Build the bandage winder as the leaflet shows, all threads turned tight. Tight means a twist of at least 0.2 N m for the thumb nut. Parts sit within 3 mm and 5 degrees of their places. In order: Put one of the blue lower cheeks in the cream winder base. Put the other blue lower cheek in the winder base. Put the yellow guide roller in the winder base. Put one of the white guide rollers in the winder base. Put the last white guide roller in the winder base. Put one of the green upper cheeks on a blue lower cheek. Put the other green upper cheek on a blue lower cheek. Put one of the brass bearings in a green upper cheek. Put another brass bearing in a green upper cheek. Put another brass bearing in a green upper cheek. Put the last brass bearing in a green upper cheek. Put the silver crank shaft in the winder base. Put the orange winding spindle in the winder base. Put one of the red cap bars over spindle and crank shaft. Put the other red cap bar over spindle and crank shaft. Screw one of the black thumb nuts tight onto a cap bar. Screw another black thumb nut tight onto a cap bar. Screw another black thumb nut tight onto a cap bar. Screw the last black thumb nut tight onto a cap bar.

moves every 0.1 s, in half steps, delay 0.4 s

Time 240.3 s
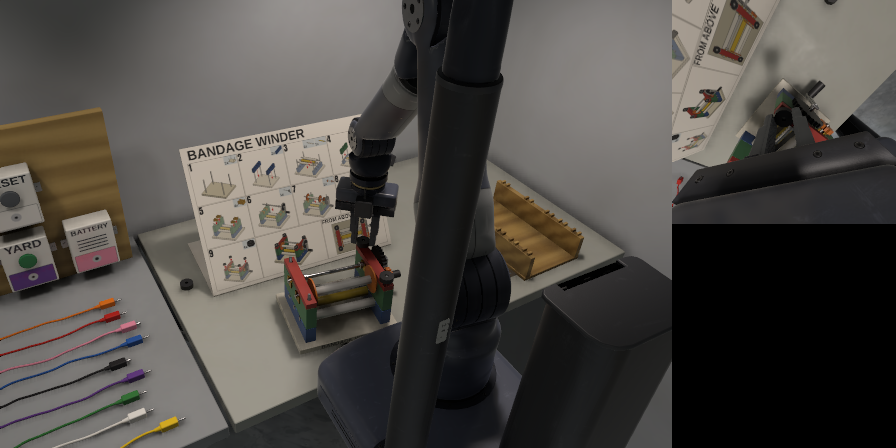C536 R521680487500600501592500461025e538553441

R503500499500618500500
R501500498500620500500
R501500498500618500500
R501500498500620500500
R503500499500612500500
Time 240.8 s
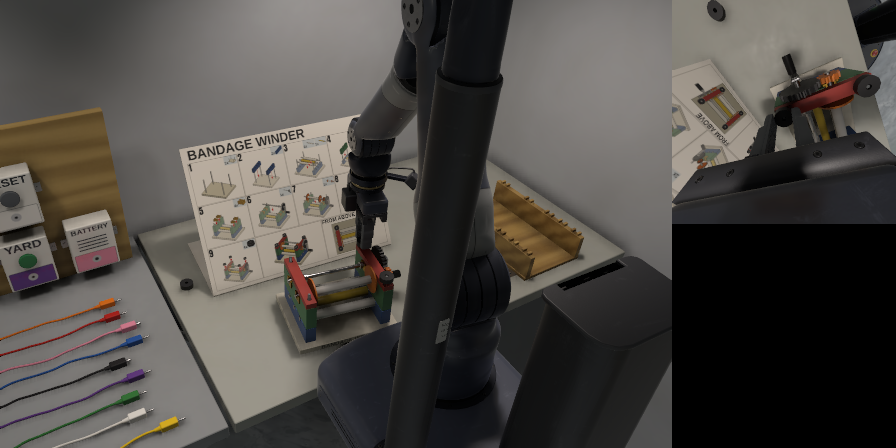C536 R521680487500600501504501400024e538553442

R503500499500570500500
R503500499500526500500
hold
hold
R501498498500450500510
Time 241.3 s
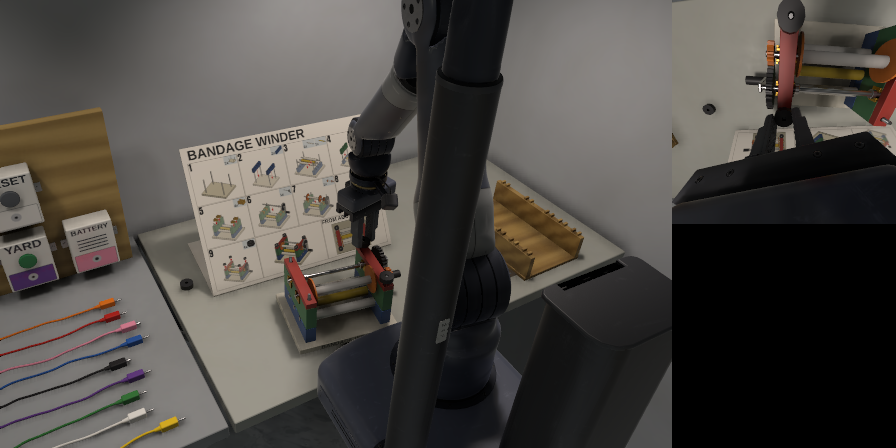C536 R521681487500600500416500446024e538553442

R501498498500400500507
R501496498500382500500
R503496499500380500500
R503496499500380500500
R501498498500382500500
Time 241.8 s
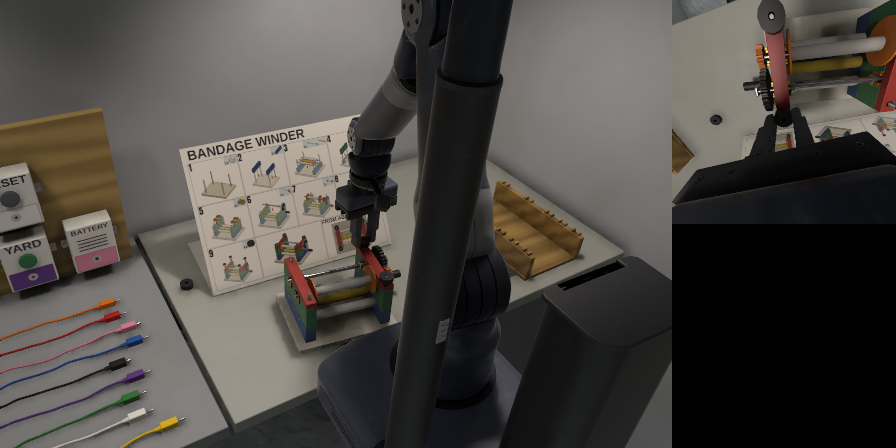C536 R521681487500600500428501431024e538553442

R501500498500382500500
R500500500500380500500
R502498501500382500500
R502500501500382500500
R501500498500382500500
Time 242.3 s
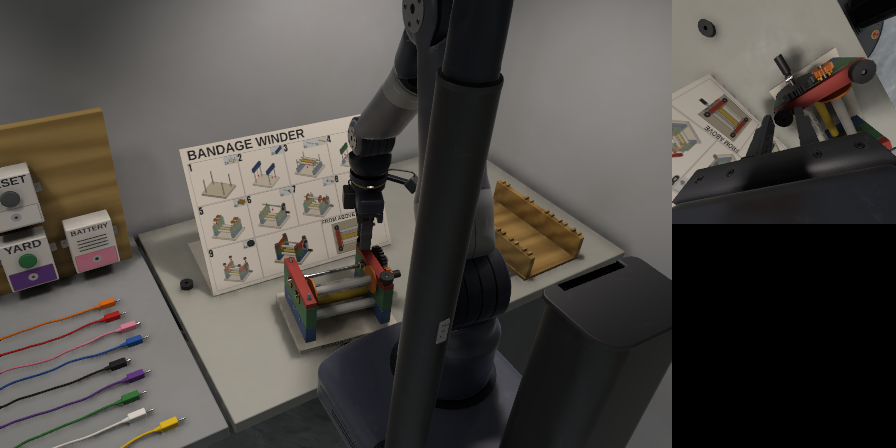C536 R521680487500600501520501402031e538553441

R501500498498380499500
R500498500500382500500
R502500501500382500500
R503500499500382500500
R501500498500382500500
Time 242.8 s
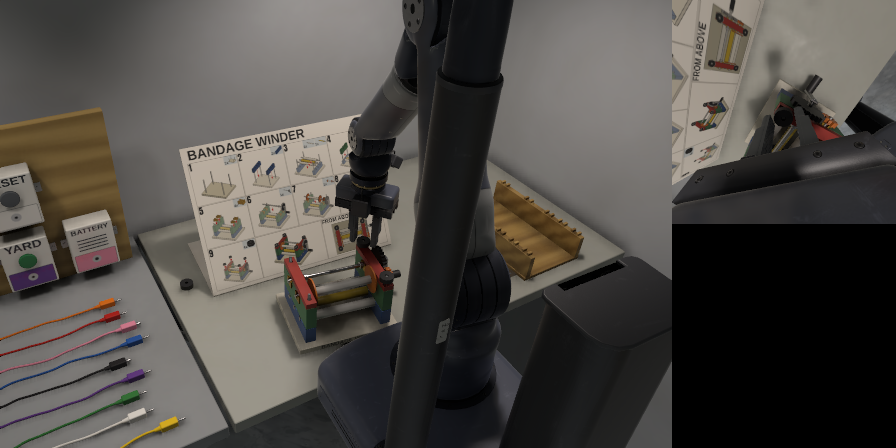C536 R521680487500600501599500487031e538553441

R500498500500382500500
R500498500500380500500
R502500501500382500500
R503500499500380500500
R500500500500382500500
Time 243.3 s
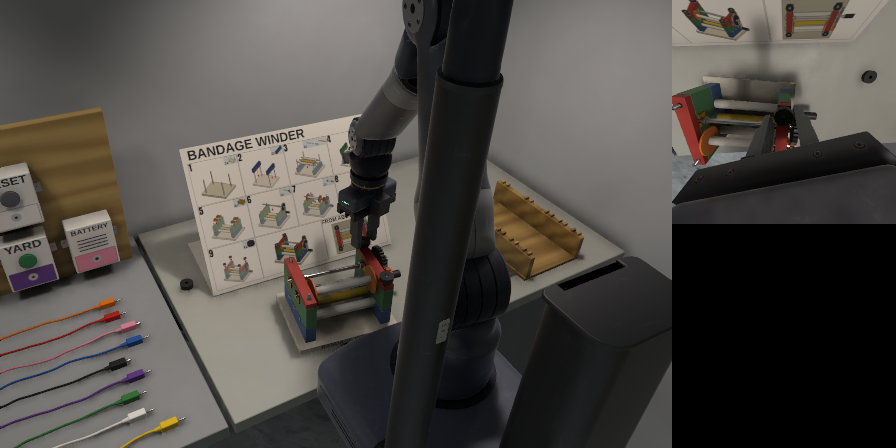C536 R521680487500600501556499583031e538553441

R500498500500380500500
R500500500500380500500
R503500499500382500500
R503500499500380500500
R501498498502398501490
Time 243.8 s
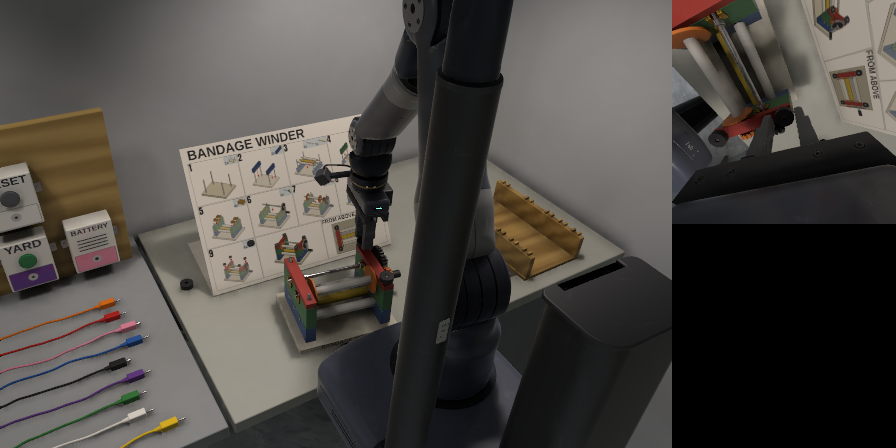C536 R521680487500600500450500587031e538553441

R500498500502480501500
R500500500500570500500
R502500501500612500500
R503500499500618500500
R503500499500618500494
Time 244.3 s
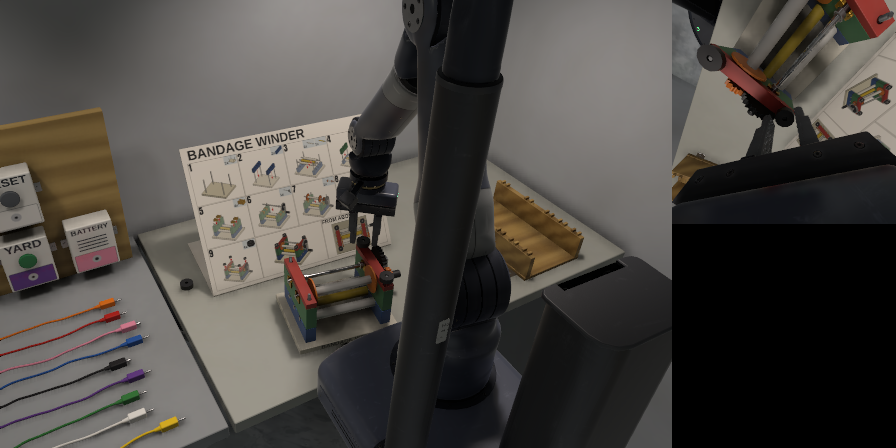C536 R521680487500600501400500508029e538553441

R503500499500620500500
R503500499500620500500
R503500499500618500500
R503500499500618500500
R503500497500618500500
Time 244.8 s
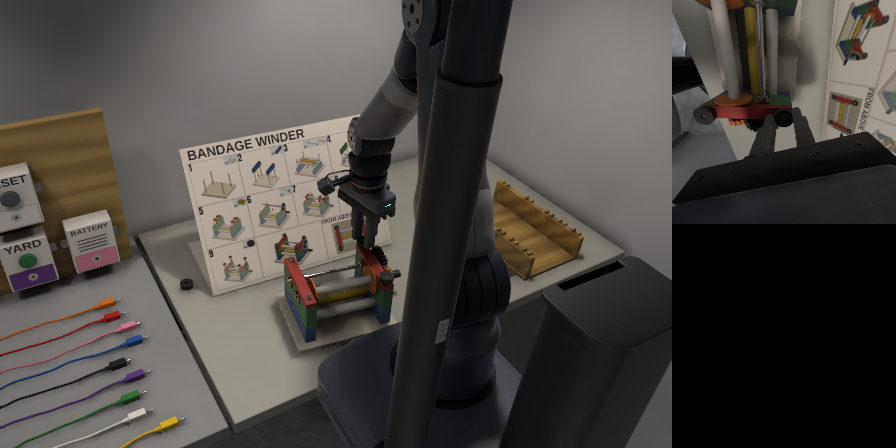C536 R521680487500600501454499589026e538553441

R503500497500622500500
R503500497500620500500
R503500497500618500500
R503500497500618500500
R502500496499620502500
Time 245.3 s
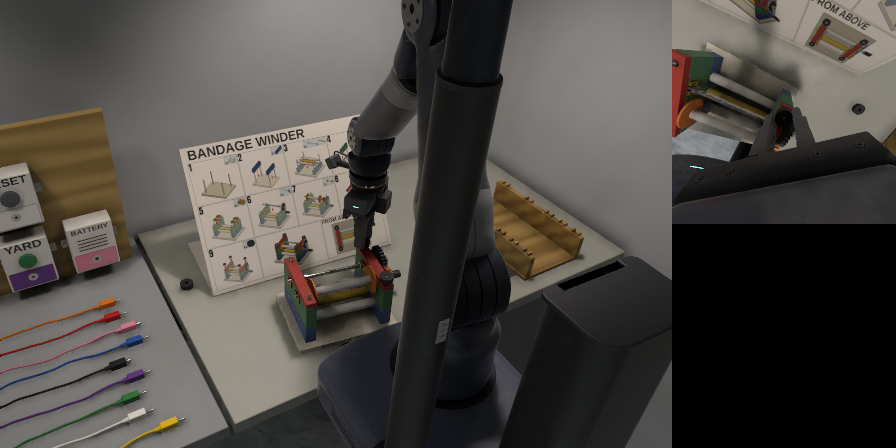C536 R521680487500600501550499586026e538553441

R502500496499618502500
R502500496497620501500
R502500496497618501500
R502500496500620500500
R502500496500618500500
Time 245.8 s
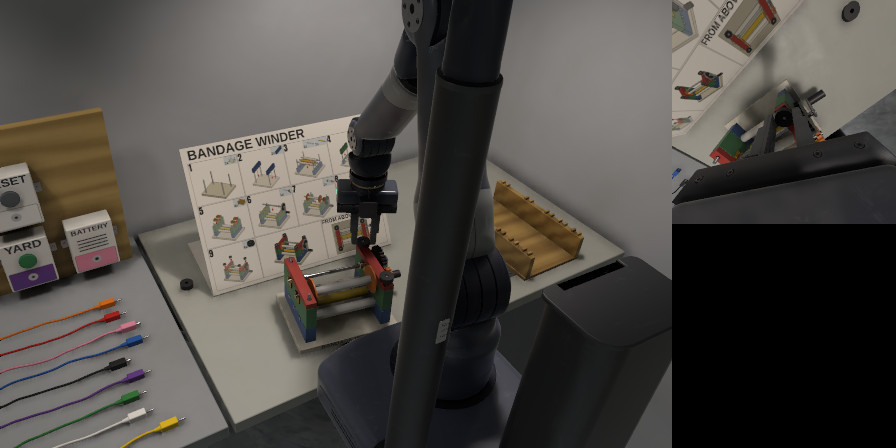C536 R521680488500600501598500481026e538553441

R501500498500618500500
R501500498500620500500
R501500498500618500500
R501500498500620500500
R501500498500620500500
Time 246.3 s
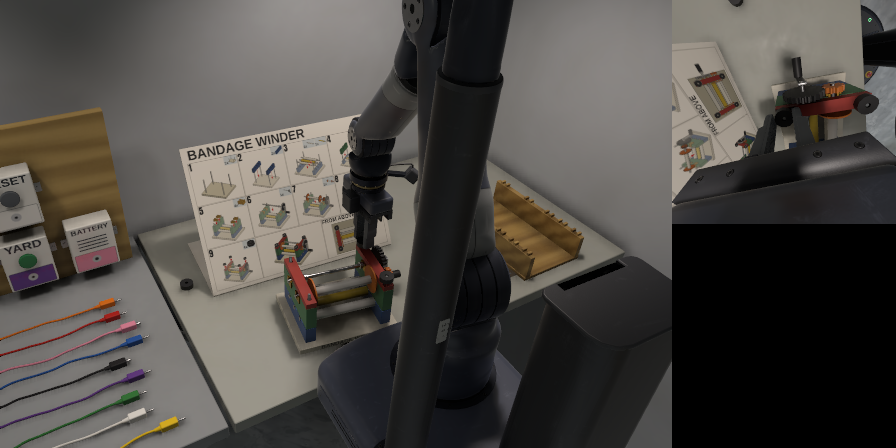C536 R521680487500600501537501407026e538553441

R501500498500610500500
R500500500500570500500
R500500500500526500500
hold
hold
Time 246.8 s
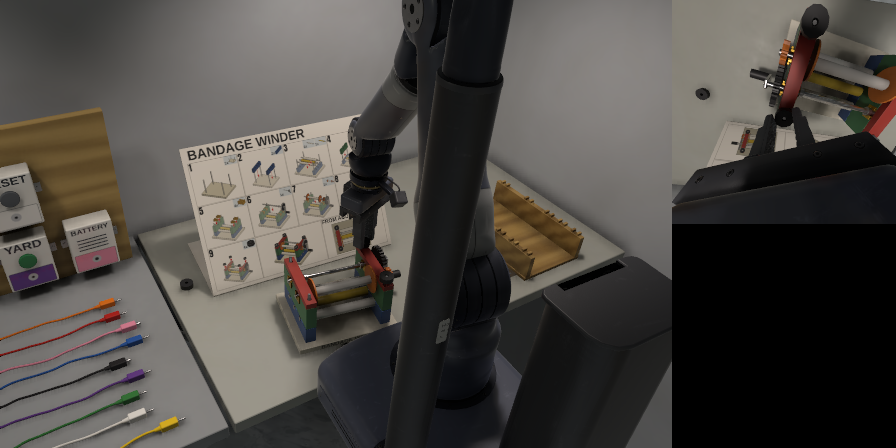C536 R521680487500600500433501426026e538553442

R500500500502452501510
R500500500502402501506
R500500500500384500500
R503498499500384500500
R503498499500384500500
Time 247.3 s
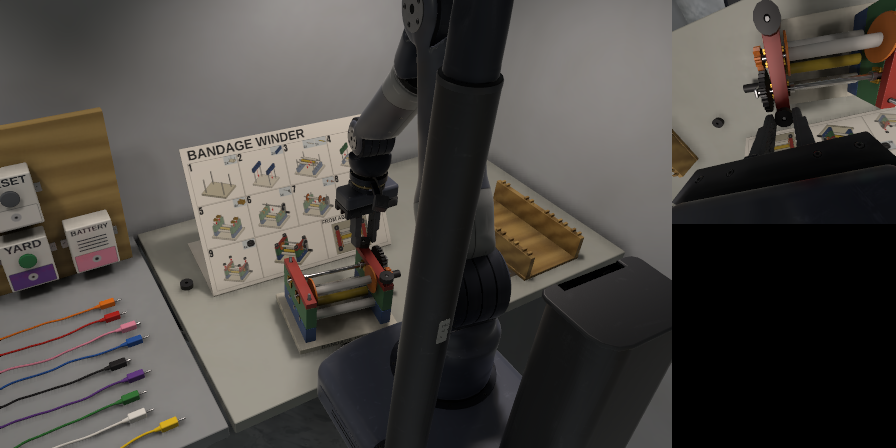C536 R521680487500600500413500450026e538553442

R501500498500384500500
R500500500500384500500
R500500500500384500500
R503498499500382500500
R503500499500384500500
